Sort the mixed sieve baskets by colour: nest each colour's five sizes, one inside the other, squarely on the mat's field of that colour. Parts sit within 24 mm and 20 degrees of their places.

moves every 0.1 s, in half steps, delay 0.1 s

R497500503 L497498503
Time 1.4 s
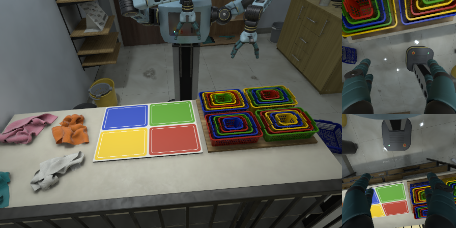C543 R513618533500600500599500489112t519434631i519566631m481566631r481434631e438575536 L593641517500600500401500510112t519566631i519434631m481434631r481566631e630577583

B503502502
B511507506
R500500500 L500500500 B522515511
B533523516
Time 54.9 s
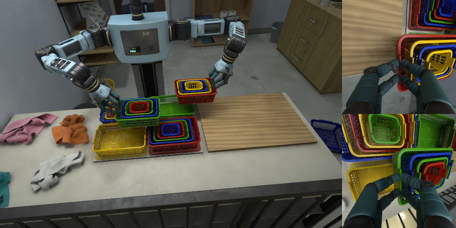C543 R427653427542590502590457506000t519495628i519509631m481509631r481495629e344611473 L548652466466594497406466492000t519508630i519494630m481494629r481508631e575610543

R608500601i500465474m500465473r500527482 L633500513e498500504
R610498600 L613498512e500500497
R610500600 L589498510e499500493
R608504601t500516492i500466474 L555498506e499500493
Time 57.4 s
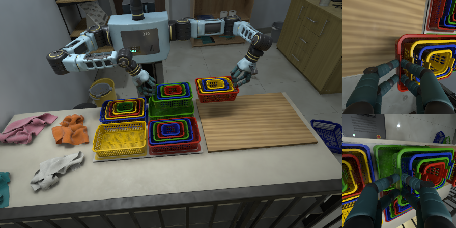C543 R464656459543590503590456507000t519494629i519508631m481509631r481495629e363611461 L572653468466594497406466492000t519508630i519494630m481494629r481508631e575610544

hold
R494524503
R493552504500500500500
R493578504500500503500
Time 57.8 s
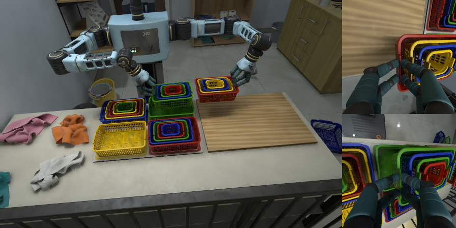C543 R464657459543590503590456507000t519494629i519508631m481508631r481495629e363611461 L572653468466594497406466492000t519508630i519494630m481494630r481508631e575610544

R496588504500500508500
R497576503500500514500r500525485
R500556503499500520500
R501538501498500524500 Li500528482r500465473
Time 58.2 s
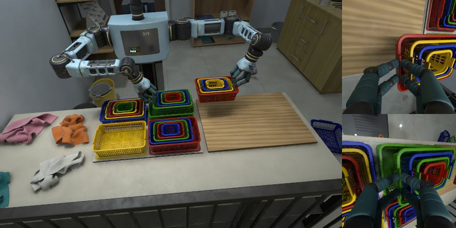C543 R463670459540592504591460507000t519494629i519508631m481508631r481495629e365616461 L572653468466594497406466492000t519508630i519494630m481494630r481508631e575610544

R501530501496500525500
R503522503496500528500
R503518503496500531500i500465471m500463470e567478484
R503516503496500534500e571476485
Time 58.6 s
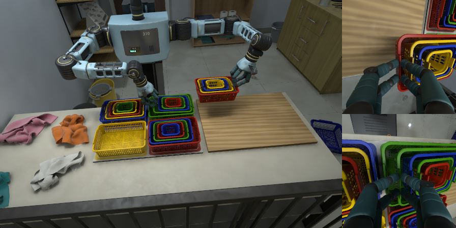C543 R463676459527596502596473507000t519494629i519508631m481508631r481494630e372616459 L572653468466594497406466492000t519508630i519494630m481494630r481508631e575610544

R503514503496500534500t500512495i500472481m500471480r500521489e570484490
R500510503498500524500t500505498i500490495m500490495r500508497e551490493 Le500496497
Rt500500499i500502500m500502500r500500499
Rt500498499i500504500m500504500r500498499
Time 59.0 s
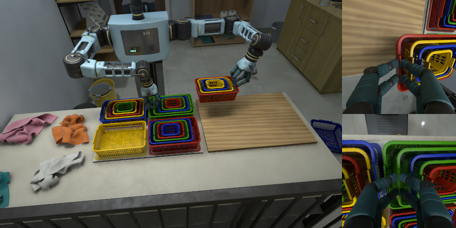C543 R464678459510600501599490508000t519492630i519507630m481507630r481493631e382613457 L572653468466594497406466492000t519508630i519494630m481494630r481508631e575609544

Rt500496499i500505500m500505500r500497499
hold
Rt500499500r500498500
Ri500502500m500502500r500498500
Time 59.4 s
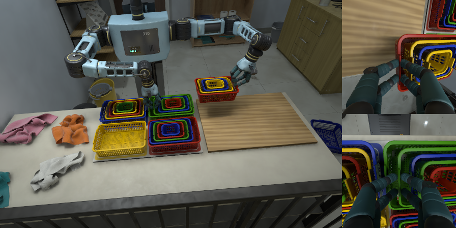C543 R464678459507600501599492508006t519489629i519512630m481512631r481490630e384613457 L572653468466594497406466492000t519508630i519494630m481494630r481508631e575610544

Lm500527483r500465472
hold
R499498501500500503500t500499500
R496492501498500510500
R494484503498500521500
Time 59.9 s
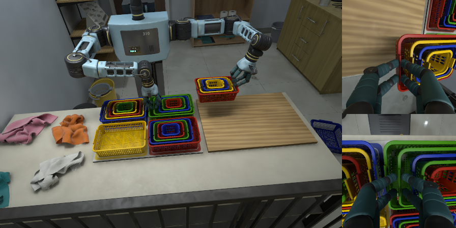C543 R464678459507600501599493508008t519489630i519513630m481513631r481488630e384613457 L572653468466594497406466492000t519508630i519494630m481494630r481508631e575610544

R489480502498500530500
R486482502498500532500t500498501r500498501
R480488499496500525500
R477490499i500501501
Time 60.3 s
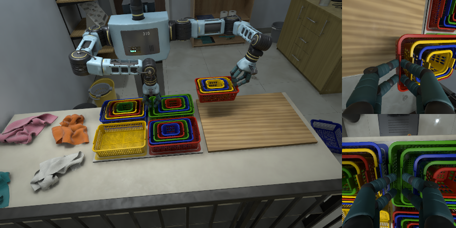C543 R462676459493600500599507508010t519487630i519514630m481514631r481488630e389610457 L572653468466594497406466492000t519508630i519494630m481494630r481508631e575610544

R479472501499500499500 L496496501
R479454501500500489500i500500501
R460450499502500484500t500503499i500493498m500494498r500507498
R434460496502500487500t500506498i500490496m500490496r500510496
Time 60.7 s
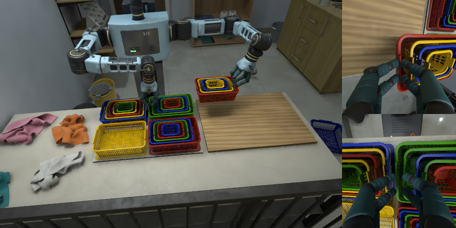C543 R459672459492600499599508508012t519487630i519514631m481514631r481487631e388608457 L572653468466594497406466492000t519508630i519494630m481494630r481508631e575610544

R398474494502500490500t500502500i500495498m500497499r500504499 Li500528483r500465471
R372486492500500492500t500506498i500489495m500491496r500509496e363492532
R352492491500500492500t500499501i500500501m500501501r500500501e350496550
R345498489500500492500t500504499i500493498m500493498r500507498e342498568
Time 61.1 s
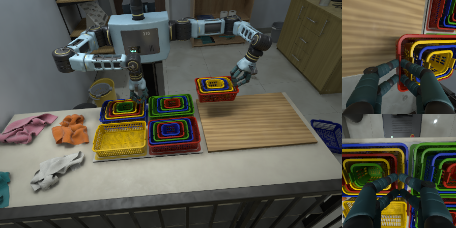C543 R444668457498600499600502508000t519491629i519505628m481507628r481494628e372607459 L572653468466594497406466492000t519508630i519494630m481494630r481508630e575610544

R342500492502500493500t500498501i500504502m500503502r500497502
R342502492502500493500t500497501i500506502m500504502r500495502
R342506492502500493500m500504502
R346512491502500493500
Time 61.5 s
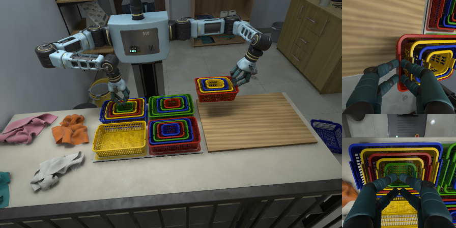C543 R421667455504600500600496508003t519489630i519508630m481510630r481491630e347607471 L572653468466594497406466492000t519508630i519494630m481494630r481508630e575609544

R370520493i500502501
R400524495502498496500
R436520499
R466512499
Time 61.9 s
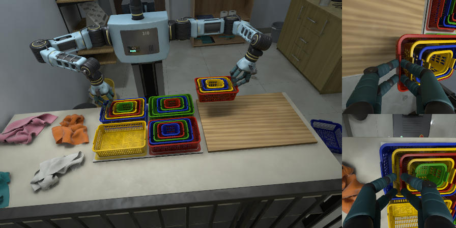C543 R402670454507600501599493508007t519488631i519511631m481511631r481489631e331609488 L572652468466594497406466492000t519508630i519494630m481494630r481508630e575609544

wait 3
R497500503
hold
hold
Li500527483r500464470
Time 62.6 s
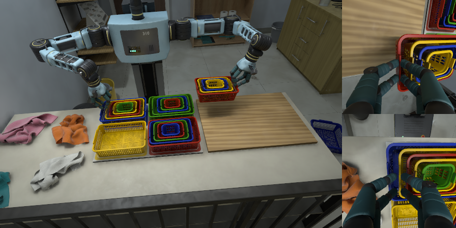C543 R399671454507600501599493509007t519488631i519512631m481511631r481489631e329610491 L572653468466594497406466492000t519508630i519494630m481494630r481508630e575609544

R499502501
R499514501500502500500
R500526503
R506526503
R511520503
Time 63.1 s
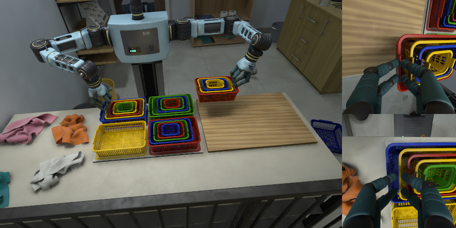C543 R399674454507600501599493508007t519488631i519512631m481511631r481489631e329610491 L572653468466594497406466492000t519508630i519494630m481494630r481508630e575609544

R507514502
R500514503
R496518501
R496518501
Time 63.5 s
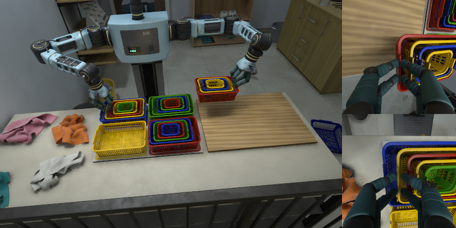C543 R400676454507600501599493508007t519488631i519511631m481511631r481489631e330611490 L572653468466594497406466492000t519508630i519494630m481494630r481508630e575609544

R497514503
hold
hold
hold
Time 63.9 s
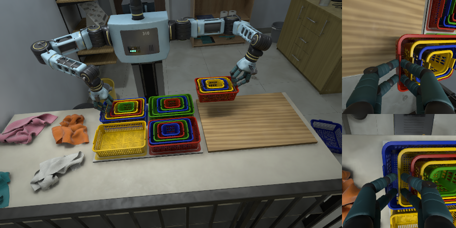C543 R400678454507600501599493508007t519488631i519511631m481511631r481489631e330612490 L572653468466594497406466492000t519508630i519494630m481494630r481508630e575609544

R499500501t500504500i500496500m500496500r500504500
hold
Ri500496500m500496500r500504500
Rt500499500i500499500m500499500r500501500 Li500527484m500527484r500464469
Rt500508496i500486493m500486493r500514493
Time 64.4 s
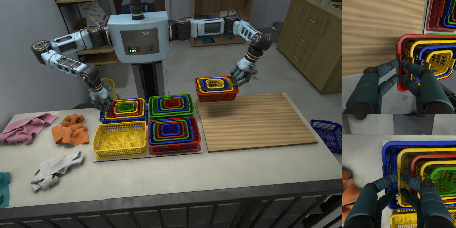C543 R400678454507600501599493508002t519491631i519509631m481509631r481491631e330612490 L572653468466594497406466492000t519508630i519494630m481494630r481508630e575609544

Rt500517491i500474484m500474484r500526484
R499498501499500499500t500522487i500467477m500467477r500533477
R497492503500500489500i500469478
R496484501502500476500
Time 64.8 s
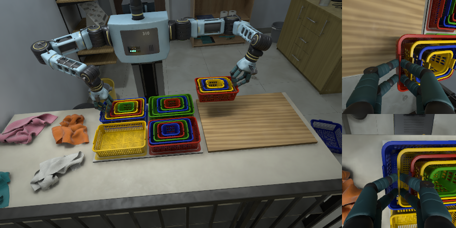C543 R400678454507600501599493508000t519493630i519507630m481507630r481493630e330612490 L572653468466594497406466492000t519507630i519494630m481493630r481507630e575609544

R493478501501500469500t500519489
R493474501502502468500
R493474501501500469500
R494468500501500469500
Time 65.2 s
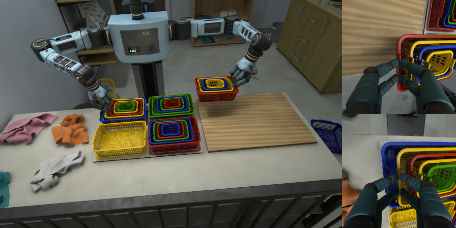C543 R400676454520598502598480507000t519493629i519507630m481508631r481494630e326612496 L572653468466594497406466492000t519507630i519494630m481493630r481507630e575609544

R494454500501500466500
R494434500503500465500i500467477m500466476r500529480
R494414503502500470500
R496404498502500482500
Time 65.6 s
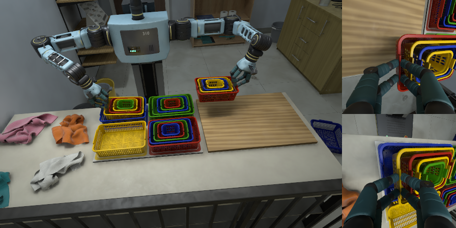C543 R400670454536593502593464507000t519494628i519508631m481509631r481495629e323611504 L572653468466594497406466492000t519507630i519494630m481493630r481507630e575609544

R501410477t500517491i500467475m500466475r500528481
R505428446
R509452410e528486425 Le500502497
R510472379e541488404
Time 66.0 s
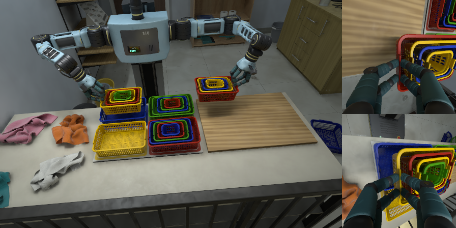C543 R400656451542590503590457507000t519494628i519508631m481509631r481495629e323609504 L572652468466594497406466492000t519507630i519494630m481493630r481507630e575609544

R510486362e553486396
R510494353
R512502349t500516492i500466475m500465474r500528482
R512510355
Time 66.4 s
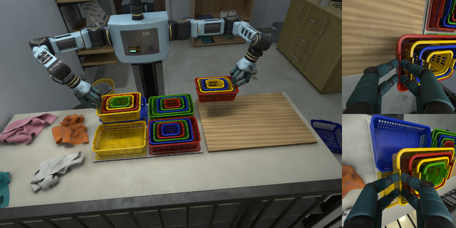C543 R401653431543590505590457507000t519494628i519508631m481509631r481495629e330607489 L572653468466594497406466492000t519507630i519494630m481493630r481507630e575610544

R510520376
R506526407
R503522442
hold
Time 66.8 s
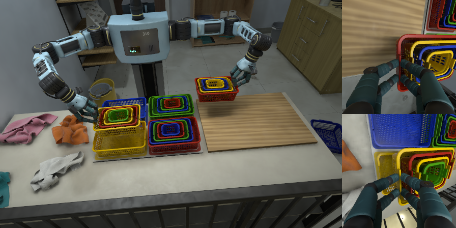C543 R403655411543590505590457507000t519494628i519508631m481509631r481495629e342608475 L572653468466594497406466492000t519507630i519494630m481493630r481507630e575610544

hold
hold
hold
hold
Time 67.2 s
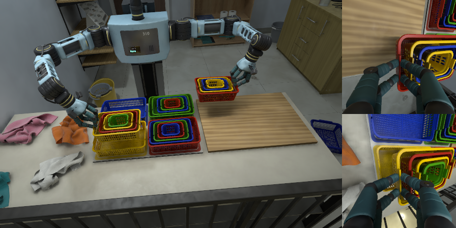C543 R403657407543590504590457507000t519494628i519508631m481509631r481495629e344608473 L572653468466594497406466492000t519507630i519494630m481493630r481507630e575610544

hold
R498524504499502499500e499506501
R498550507499504499500i500466474m500465473r500527483e496510501
R498578507499504501500
R498590504498502507500
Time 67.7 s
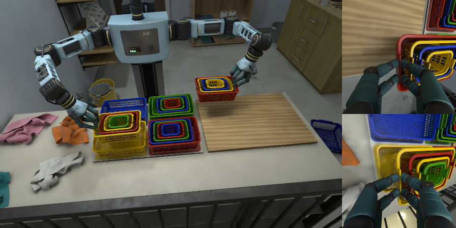C543 R404660407543590503590457506000t519494628i519508631m481509631r481495629e344609473 L572653468466594497406466492000t519507630i519494630m481493630r481507630e575610544

R501584504498502521500
R504570502496500534500
R506550503496500539500t500515493i500465473m500464472
R506532503496500539500
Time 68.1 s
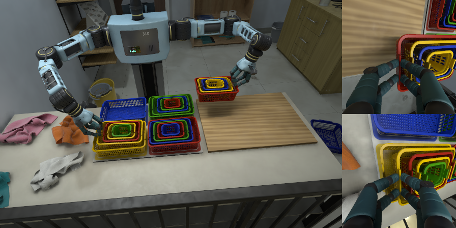C543 R403673407534594502594466505000t519494628i519508631m481508631r481495629e345612472 L572653468466594497406466492000t519507630i519494630m481493630r481507630e575610544

R504520502496500537500
R503516503497502535500t500512494i500473482m500472481r500522488 Li500526485r500464468
R501510501496500525500t500505498i500491495m500490495r500508496
R500506503498500516500t500500499i500502500m500502500r500500499
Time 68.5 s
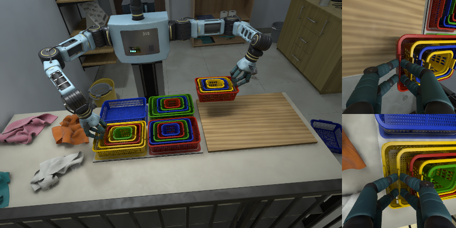C543 R404678407514599500599486506000t519493629i519506630m481507630r481493630e351611468 L572653468466594497406466492000t519507630i519494630m481493630r481507630e575610544

Rt500498499i500504500m500504500r500498499
Rt500497499i500504500m500504500r500497499
Rt500498500m500503500
Ri500502500
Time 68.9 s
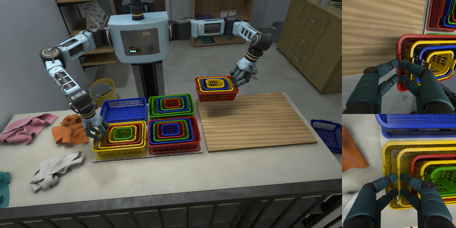C543 R404679407508600499600492506003t519490629i519510630m481511631r481491630e353610467 L572653468466594497406466492000t519507630i519493630m481493630r481507630e575610544

Rt500501500
R497498503499500501500i500502501
R496492501498500510500
R493484501499500520500i500501500
R490482501499500528500i500501500m500502500e529478484
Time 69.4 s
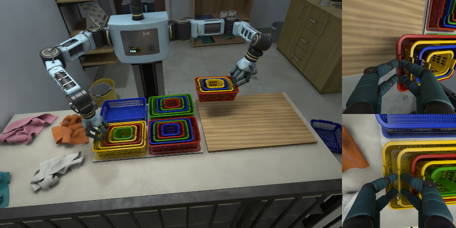C543 R404678407507600499600493506006t519490629i519512631m481512631r481489629e353610467 L572653468466594497406466492000t519507630i519493630m481493630r481507630e575610544

R484482501498502532500t500498501i500502500r500498501e532472484
R477488499498502527500e519480491 Le500500497
R470490500498500516500
R473472501500500500500
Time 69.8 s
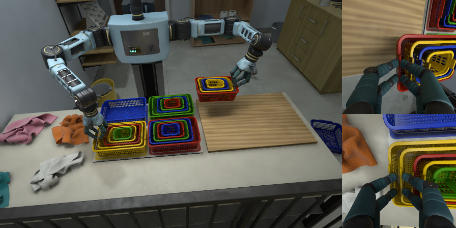C543 R402676407491600498599509506009t519489630i519514631m481514631r481488630e357607465 L572653468466594497406466492000t519507630i519493630m481493630r481507630e575611544

R483456502502500487500t500498501m500499500r500499501
R514450503502500482500t500502500i500493498m500494498r500505499
R547456506502500482500t500504499i500490497m500490497r500509497
R585470508501500480500t500501501i500498501m500498501r500501501
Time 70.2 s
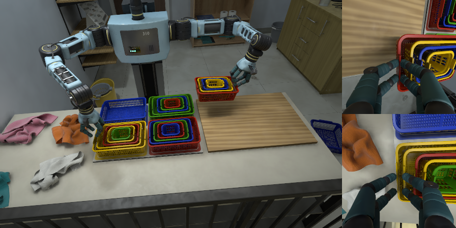C543 R400671407494600499600506506009t519488630i519513631m481513631r481488631e354605466 L572652468466594497406466492000t519507630i519493630m481493630r481507630e575610544

R611482511501498480500t500503499i500495498m500495498r500505498e545496477
R626492511502498479500t500498501i500504502m500503502r500496502
R633496513501498477500
R635496513502500476500
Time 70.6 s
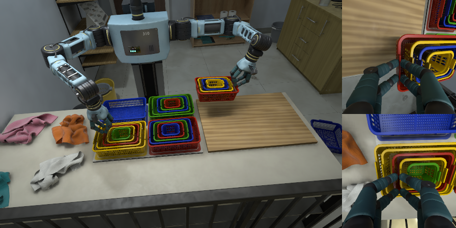C543 R415667408504600499600496506001t519491630i519508629m481508629r481493630e359605463 L572653468466594497406466492000t519507630i519493630m481493630r481507630e575610544

R637498514502500476500
R635498513502500476500e572516477
R638498513502500476500m500501500e573516481
R635504513501498475500e576518481
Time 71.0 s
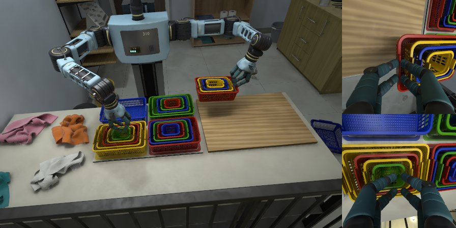C543 R436667410516599501599484506006t519489631i519511631m481511631r481489631e369607459 L572653468466594497406466492000t519507630i519493630m481493630r481507630e575610544

R633508513499498476500e575520487
R611514511501500480500e567520492
R586516510499500484500
R552512506500500489500
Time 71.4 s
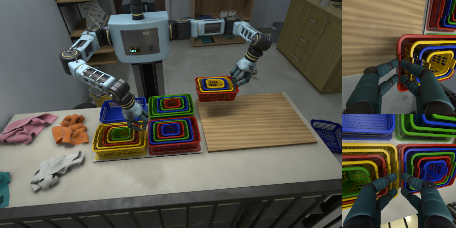C543 R457668411527596502596473507007t519489631i519511631m481511631r481489631e381609457 L572653468466594497406466492000t519507630i519493630m481493630r481507630e575610544

hold
R508502503
hold
hold
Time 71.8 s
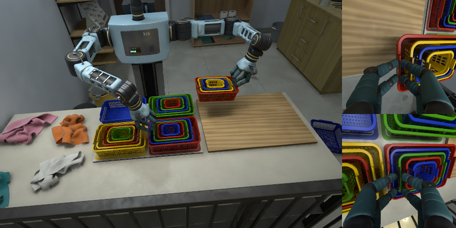C543 R464670412531595502595469507007t519489631i519511631m481512631r481489631e385611457 L572653468466594497406466492000t519507630i519493630m481493630r481507630e575611544

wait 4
R496498501
hold
R496498501
hold
hold
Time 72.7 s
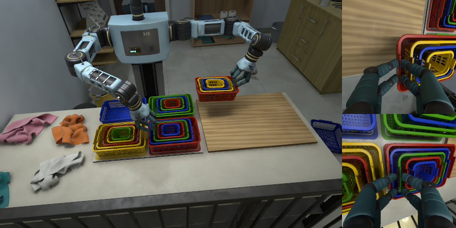C543 R464670412532595502595468507007t519489631i519511631m481512631r481489631e385611457 L572653468466594497406466492000t519507630i519493630m481493630r481507630e575611544

R494510503499500501500
R491522503
R491528503
R496524501
R503516503
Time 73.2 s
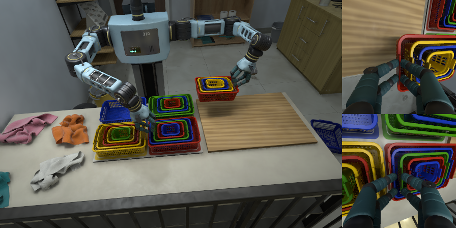C543 R463672412531595502595469507007t519489631i519511631m481512631r481489631e385612457 L572653468466594497406466492000t519507630i519493630m481493630r481507630e575611544

R511508503
R517502503
R520498503500500500500
R521498505
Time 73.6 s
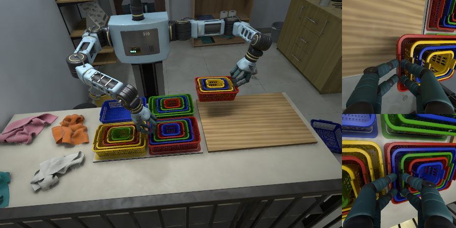C543 R464674412531595502595469507007t519489631i519511631m481512631r481489631e386613457 L572653468466594497406466492000t519507630i519493630m481493630r481507630e575611544

R521498505
R514494503
R508490503500500503500r500499500
R499488501498500510500
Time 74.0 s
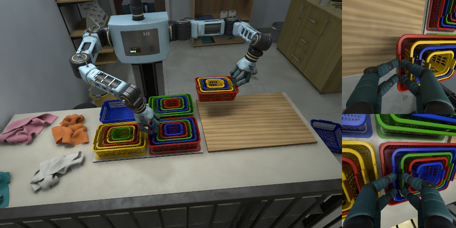C543 R468674412531595502595469507007t519488631i519511631m481512631r481489631e389614457 L572653468466594497406466492000t519507630i519493630m481493630r481507630e575611544

R493486501499500520500
R490486501498500527500
R491486503499500531500
R491486503498500530500r500501500
